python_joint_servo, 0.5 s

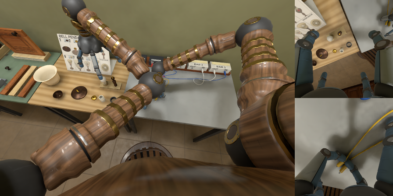R joints 38 89 -126 114 74 -57 -146, 541 -154 2, -2 2 -100, -69 -72 0, 3, tips 0 -4 163, 145 0 158, -1 18 162, -142 0 161. L joints -54 69 69 107 -74 -116 44, 657 166 287, 0 0 -100, 0 -100 0, 195, tips 0 110 179, 110 0 179, 0 -110 179, -110 0 179. Torso joints 424. Base. Camera 101 -14 800, 47 -8 -88, -18 -98 0
right.servo_j([0.664, 1.552, -2.207, 1.987, 1.287, -0.989, -2.544])
right.gripper.move(0.003)
right.move_thumb(0.000, -0.004, 0.163)
right.move_index(0.145, 0.000, 0.158)
right.move_middle(-0.001, 0.018, 0.162)
right.move_ring(-0.142, 0.000, 0.161)
left.servo_j([-0.938, 1.200, 1.198, 1.876, -1.295, -2.017, 0.767])
left.gripper.move(0.195)
left.move_thumb(0.000, 0.110, 0.179)
left.move_index(0.110, 0.000, 0.179)
left.move_middle(0.000, -0.110, 0.179)
left.move_ring(-0.110, 0.000, 0.179)
torso.move(0.424)
base.move(0.000, 0.000, 0.000)

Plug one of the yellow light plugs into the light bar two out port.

right.servo_j([0.665, 1.550, -2.209, 1.987, 1.283, -0.986, -2.543])
right.gripper.move(0.000)
right.move_thumb(0.000, -0.002, 0.161)
right.move_index(0.135, 0.000, 0.167)
right.move_middle(0.000, 0.014, 0.160)
right.move_ring(-0.135, 0.000, 0.167)
